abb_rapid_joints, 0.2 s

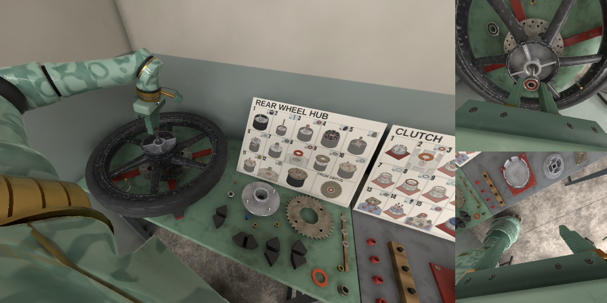R joints 27 133 -18 112 159 -97 33, 314 -476 381, 1 0 -100, 0 -100 0, 110. L joints 129 84 -126 100 -135 115 -88, 387 542 201, -9 19 -98, -90 -43 1, 31. Torso joints 331. Base. Head 35 45. Camera 135 47 570, 58 41 -71, 57 -82 0
T_ROB_R: MoveAbsJ [26.5,133.2,-18.5,111.9,159.4,-96.7,33.5], vmax, fine, tool0;
T_ROB_R: g_MoveTo 110.0;
T_ROB_L: MoveAbsJ [129.3,84.1,-125.8,100.3,-134.7,114.9,-87.7], vmax, fine, tool0;
T_ROB_L: g_MoveTo 30.5;
Set_torso [330.9];
Set_base [0.0,0.0,0.0];
Set_head [34.9,45.0];

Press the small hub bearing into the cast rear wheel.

T_ROB_R: MoveAbsJ [26.5,133.2,-18.4,112.0,159.5,-96.6,33.5], vmax, fine, tool0;
T_ROB_L: MoveAbsJ [128.6,84.2,-125.9,100.3,-134.2,113.7,-86.9], vmax, fine, tool0;
T_ROB_L: g_MoveTo 20.7;
Set_base [0.0,-0.1,0.0];
Set_head [34.8,45.0];
